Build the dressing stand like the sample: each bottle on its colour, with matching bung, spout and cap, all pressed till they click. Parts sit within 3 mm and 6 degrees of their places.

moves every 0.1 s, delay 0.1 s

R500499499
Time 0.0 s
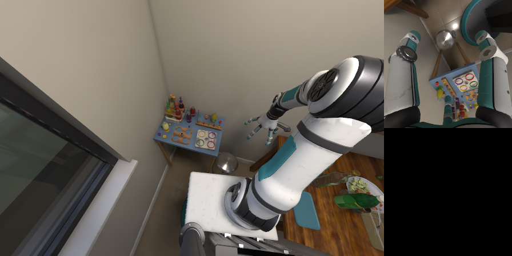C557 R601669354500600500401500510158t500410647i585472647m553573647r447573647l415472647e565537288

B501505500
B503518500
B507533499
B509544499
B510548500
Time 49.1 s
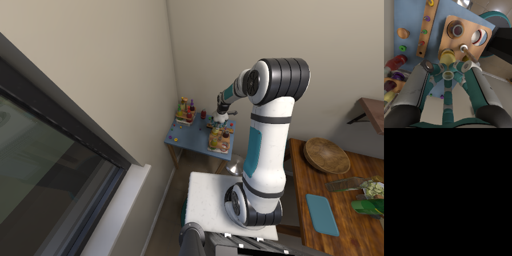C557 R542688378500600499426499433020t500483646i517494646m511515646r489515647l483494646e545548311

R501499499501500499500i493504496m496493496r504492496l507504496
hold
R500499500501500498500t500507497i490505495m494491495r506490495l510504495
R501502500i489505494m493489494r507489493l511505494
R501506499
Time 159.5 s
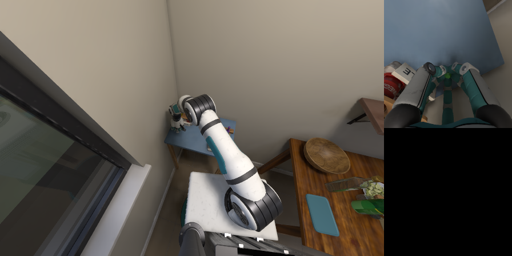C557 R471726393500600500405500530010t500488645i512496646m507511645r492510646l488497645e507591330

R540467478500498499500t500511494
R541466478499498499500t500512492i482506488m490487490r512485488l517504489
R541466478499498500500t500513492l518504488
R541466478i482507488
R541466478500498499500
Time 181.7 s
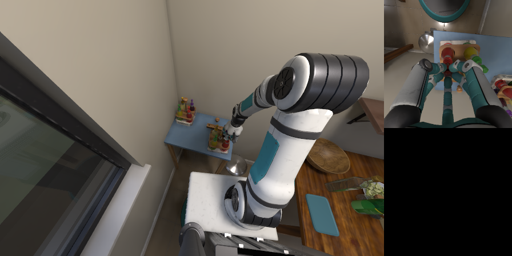C557 R559685354500600500459500591024t500480646i518494645m511516645r488516645l481494645e552539297

R500481516501496500500m506507501
R499483524502495499500i505498500
R498487532502493499500
R498492537502492499500
R498498540502491499500
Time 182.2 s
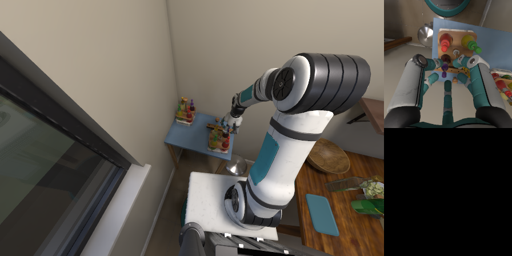C557 R558677367501600502451499587044t500470646i528491646m518524647r482524646l472491646e551539296

R498503540502491499500
R498511540502491499500
R498518540503491499500
R497526540503491498500
R497532540503491498500
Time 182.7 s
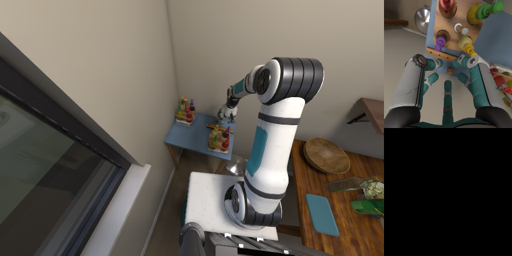C557 R557682389503600506437497577044t500470646i529491646m518524647r482524646l471491646e551548310

R498537540503491499500
R498538540503491499500
R498539540503491499500
R498539539503491499500
R498538533503492499500
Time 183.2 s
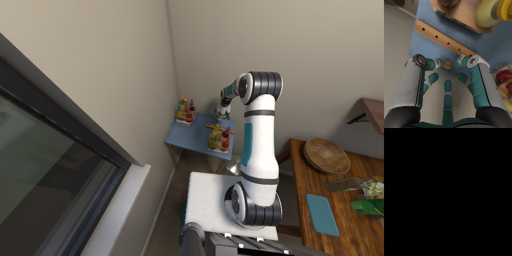C557 R555703411504599509425497566044t500470646i529491646m518524647r482524646l471491646e550568329

R498536527503494499500
R499529518503496499500
R500520511502497500500
R501509504
hold
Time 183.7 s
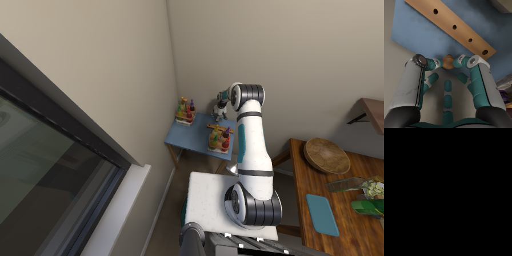C557 R554718422504599512419496558044t500470646i529491646m518524647r482524646l471491646e549587338

R501500499
hold
hold
R501511499
R502522498
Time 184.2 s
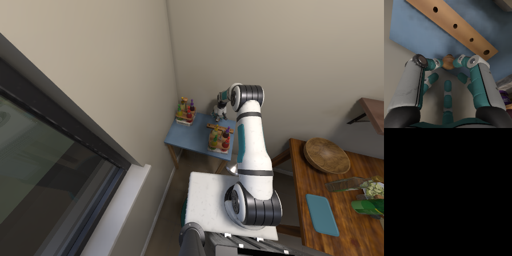C557 R554719423504599513419496558044t500470646i529491646m518524647r482524646l471491646e549588339

R502523498
R501516499
R501508499
hold
hold
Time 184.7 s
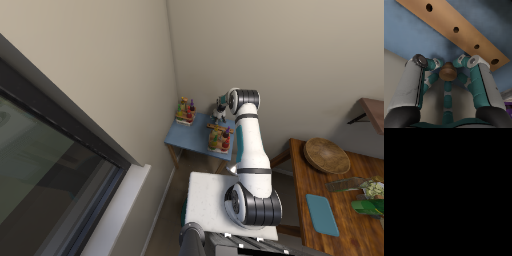C557 R554728422504599513419496558044t500470646i529491646m518524647r482524646l471491646e550595341

hold
R501500499t500501500i499500500m499499500r501499500l501500500
Rt500505500i496501500m497496500r503497500l504501500
hold
Rt500504500i496502500m497497500r503496500l504502500
Ri498501499m498497498r501498499l502501499
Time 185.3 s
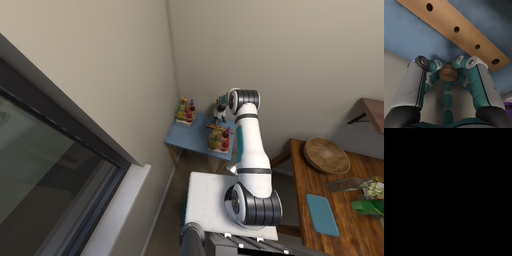C557 R554728423504599513419496558037t500474646i525491646m516521647r484522646l475491646e550595341

R500498499t500507497i491503496m493491495r506492496l509503496
R500493498t500512494i484505492m489485491r510486492l516505492
R500485496t500513493i483506491m488485490r511485491l517506491
R501474491
R500466485m489485490
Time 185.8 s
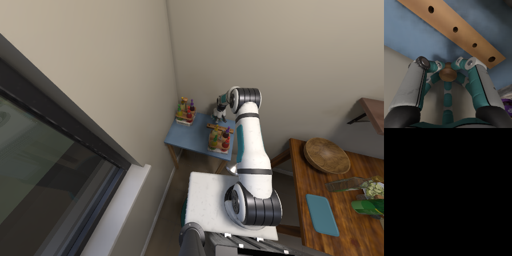C557 R554724421504599513419495558032t500476646i523493645m514519646r486519646l477493645e550592340

R500459477499500500500t500513493i483505491r511486490l517505491
R499456470
R499454465498500500500
R498455463
R498456462498500501500
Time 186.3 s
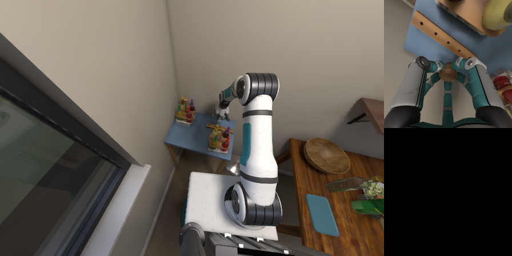C557 R553702408504599512419496558032t500476646i523493645m515519646r486519645l478492645e549570330

R498458462498500501500
R499462462
R499466462498500500500
R499471462497500501500
R498475463
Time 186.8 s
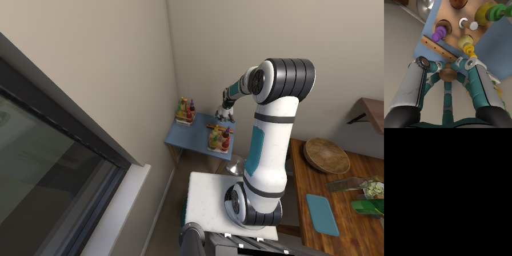C557 R552682388503599510419497559032t500476646i523493645m515519646r486519645l478492645e548549312

R499481463498500500500
R499485463498500500500
R499490468
R499494474
R500499482499500501500i483504491r512487491l516506491
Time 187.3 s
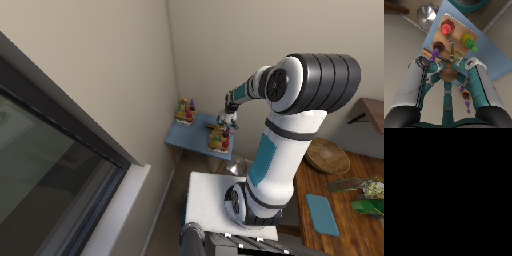C557 R551674370503600508419498559032t500476646i523493645m515519646r486519645l478492645e548539296

R500501488
R501501494499500500500
hold
hold
hold
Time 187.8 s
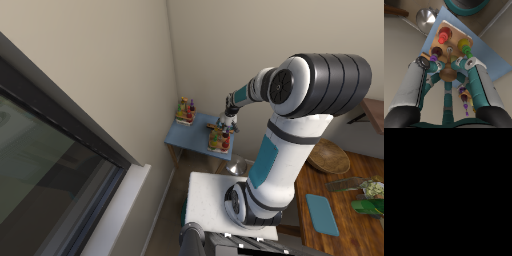C557 R551675366502600507419498559032t500476645i523492645m515519646r486520645l478493645e548537293

R501501499i483505491m488485490r511486491l516504492
R501504499
R501505500
R501505499
R501504499
R501505498
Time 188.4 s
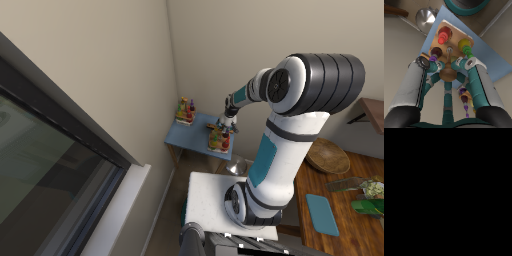C557 R551677367502600506419498559032t500476646i523492645m515519646r486519645l478493645e548538295

R501505499
R501505499
R501505499
R501505498
R501505498
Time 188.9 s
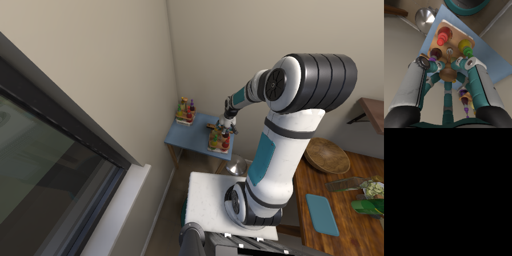C557 R551680367502600507419498559032t500476646i523492645m515519646r486519645l478493645e548539297

R501507498
R501509498
R501509498
Ri483506491r510485491l516505491
hold
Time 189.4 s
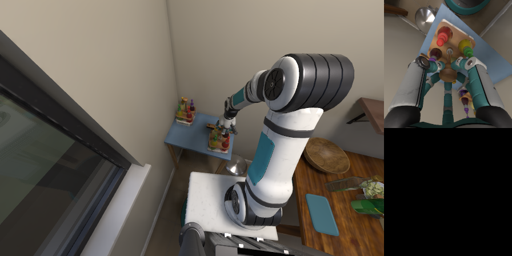C557 R551681367502600507419498559032t500476645i523492645m515519645r486519645l478493644e548540299

hold
R501503498t500509496i488504494m491489494r508490494l512504495
R501499498t500503499i496501499m497497499r502497499l504501499
R501498499t500499500i501500500m501500500r501500500l501500500
Rr500500499l500500499
Rt500500499m500500499r500500499l500500499
R501497498t500500499i500500499m500501499r499500499l499500499
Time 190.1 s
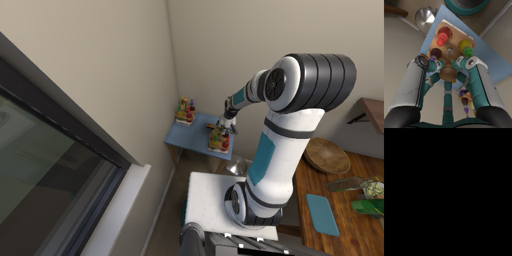C557 R551680367502600507419498559036t500474646i525492646m516520646r485521645l477492645e548539297

R501491498t500497500i502499500m501503500r498502500l497499500
R501485498t500492500i508497500m504508500r495507501l491497501
R504482496t500490501i510497501m506509501r493510502l489497502
R508483493t500492501r495507502
R515484487i505499501r497504501
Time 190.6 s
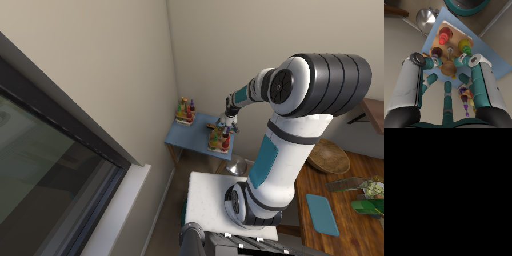C557 R551674366502600507419498559054t500465646i533489646m521528646r479528646l467489646e548537293

R522485481
R530486475
R534487471m500501500l499499500
R536488469
R535489469
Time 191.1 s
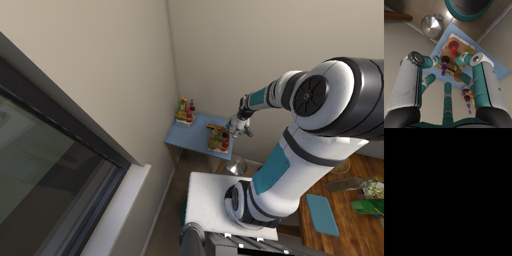C557 R565667354502600507419497559059t500463646i536489647m522530646r478530647l464488646e551533281

R531491472
R525492477
R518493485
R511495490
R506497496
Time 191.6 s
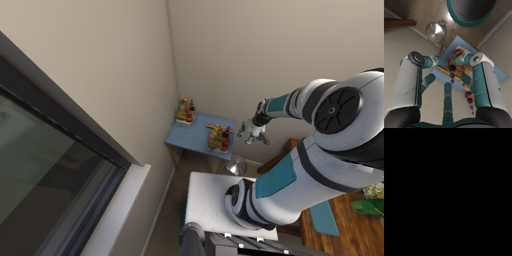C557 R578663343502600507419497559060t500463646i536489647m522531646r478530647l464488646e552530270

hold
hold
hold
R500499499
hold
hold
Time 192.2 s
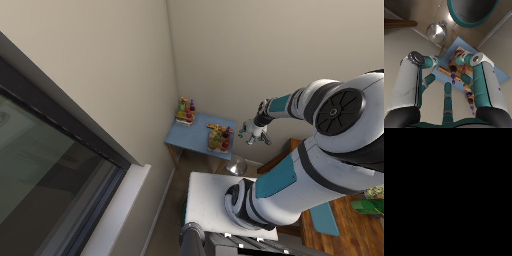C557 R579663342502600507419498559060t500463646i536489647m522531646r478530647l464488646e552530269

hold
hold
hold
hold
hold
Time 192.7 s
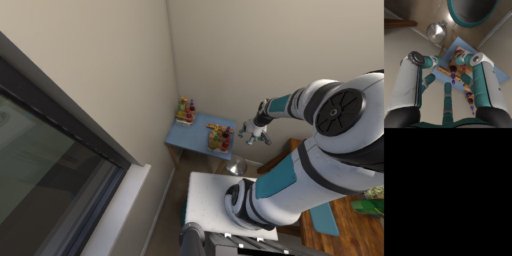C557 R579663342502600507419498559060t500463646i536489647m522531646r478530647l464488646e552530269

hold
hold
hold
hold
hold
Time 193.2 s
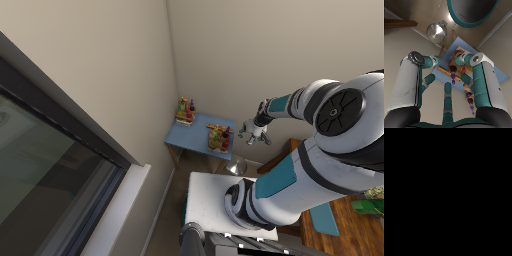C557 R579663342502600507419498559060t500463646i536489647m522531646r478530647l464488646e552530269

done
